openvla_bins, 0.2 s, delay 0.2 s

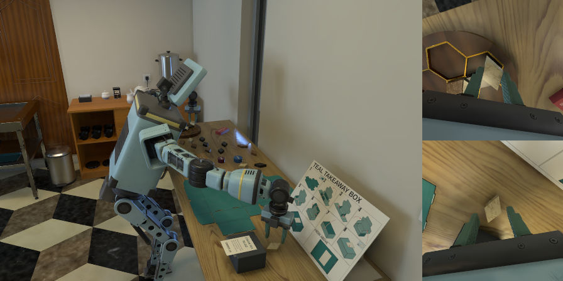R 248 374 1207, 0 92 40, 87 20 -45, 52. L -139 -148 2383, 0 92 40, 98 8 -18, 35. Base. Camera 880, 0 -92 -40

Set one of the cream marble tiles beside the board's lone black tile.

126 141 130 128 132 129 121 128 134 131 128 128 128 1 128 128 128
